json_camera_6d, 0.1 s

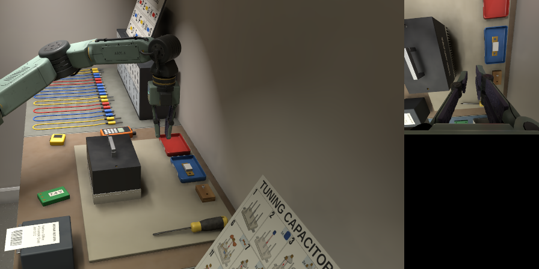R -115 -11 1248, -6 89 46, 97 -5 23, 17. Base. Camera 750, 7 -89 -45
{"arm": {"position": [-0.115, -0.011, 1.248], "rotation": [-0.226, -0.457, 0.860, 0.972, -0.047, 0.230], "gripper": 0.017}, "base": [0.000, 0.000, 0.000]}

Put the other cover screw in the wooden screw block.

{"arm": {"position": [-0.169, -0.022, 1.263], "rotation": [-0.192, -0.457, 0.869, 0.979, -0.024, 0.204], "gripper": 0.017}, "base": [0.000, 0.000, 0.000]}
